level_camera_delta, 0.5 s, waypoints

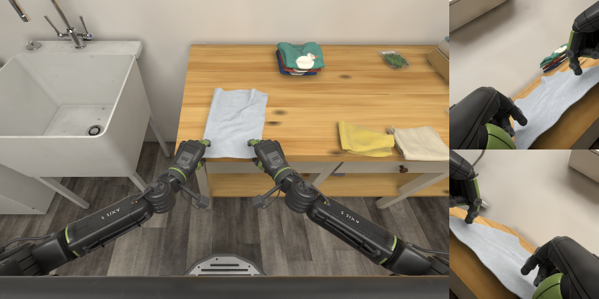R 95 577 374, -25 77 59, -31 -64 70, 25, tips 15 20 124, 15 74 125, 6 44 74, -10 40 66, -22 40 59. L -59 577 372, 26 77 59, -30 64 -70, 25, tips 15 -19 124, 15 -74 125, 7 -44 74, -10 -40 66, -22 -39 59. Base. Head 0 56. Camera 1426, 0 83 55, 100 0 0

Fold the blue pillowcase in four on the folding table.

R500483501500500500500t500500500i500500499r500500500l500500499 L500483501t500500500i500500500m500500499r500500500l500500500 B500500500 E500500
